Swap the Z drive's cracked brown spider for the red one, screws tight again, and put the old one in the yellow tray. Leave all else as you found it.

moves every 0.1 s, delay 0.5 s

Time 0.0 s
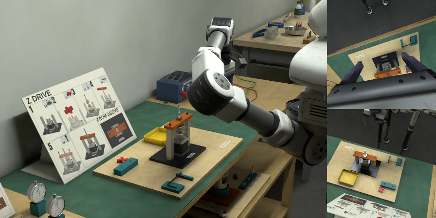C520 R545631613500600499442499419110e529595527

hold
B498497502
B492490506
B485480512
B479471517
B476466520
B476466520
B478470518
B483476514
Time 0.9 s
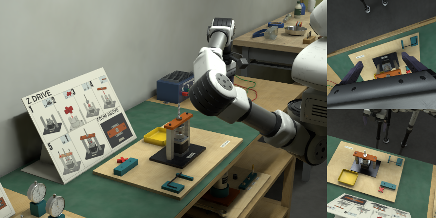C520 R548632613500600499443500418110e534595527

B490486508
hold
hold
hold
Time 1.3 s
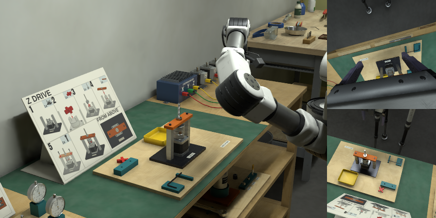C520 R560631613500600499448499414110e550595526

hold
hold
hold
hold
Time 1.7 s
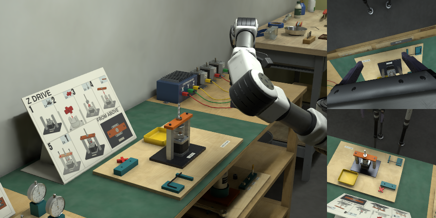C520 R562631613500600499449499414110e554595526

R500497500e500497500
R500491500e500491500
R500483500e500483500
R500476500e500478500
R500472500e501476501
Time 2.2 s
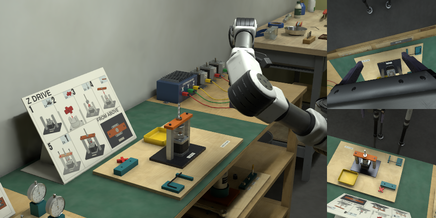C520 R562631613500600499449499414110e554595526

R500475500e501478501
R500481500e500480500
R500481500e499480500
R500479500e500479500
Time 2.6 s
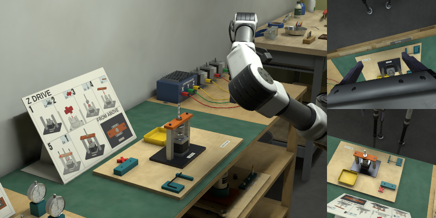C520 R562624613500600499449499414110e554588526

R500479500e500479500
R500480500e500479500
R500481500e500479500
R500485500e499481499
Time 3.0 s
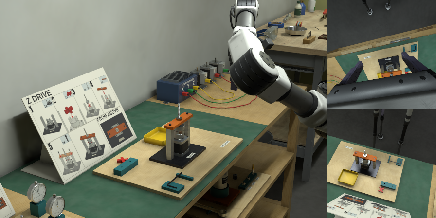C520 R562615613500600499449499414110e554579526

Re499489499
hold
R500500500
hold
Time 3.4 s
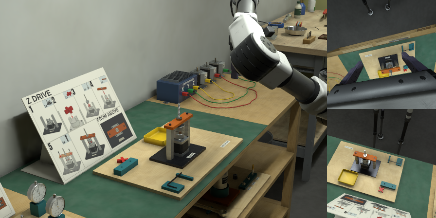C520 R562606613500600499449499414110e555570526

hold
R489510510500501500460e485515512
R477521520500503500460e475525521
R469529527500506500460
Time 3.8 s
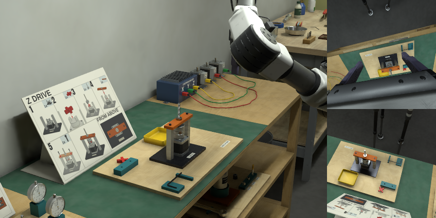C520 R562604613500600499449499414110e554567526

R468531529500509500500
R468531530501512501460
R467533530501514501460e485520525
R466534530501515501460e489515524
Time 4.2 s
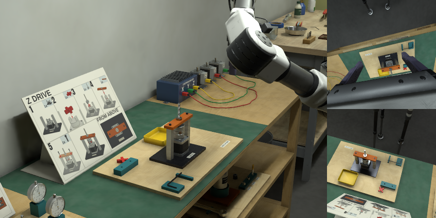C520 R558608617500600499448499415110e549573530

R466534530501516501460e490515524
R467534529501515501466
R468535528501513501500
R471535526501510501500
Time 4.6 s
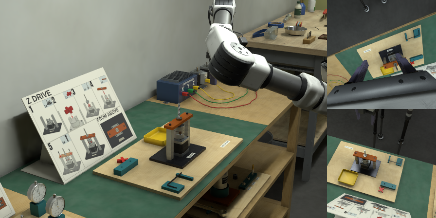C520 R544622629501600499434500425064e541582541

R475533522501508501500
R482528515
R489521509501502500500
R495511504
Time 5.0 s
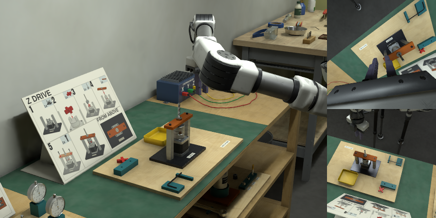C520 R530637641500600499420500440016e537590552

hold
R500499500500500501500
R500499500
R500501500
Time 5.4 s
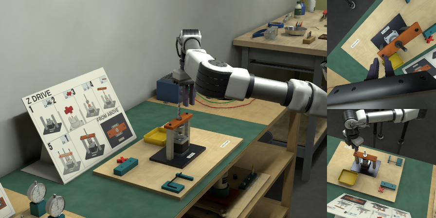C520 R522649648501600500416500447016e534597559

R500507498
R499512496
R499512497
R500509499500500500484
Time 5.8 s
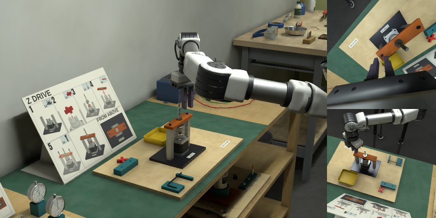C520 R522650649500600500415500447016e534597559

hold
hold
R500500500
hold
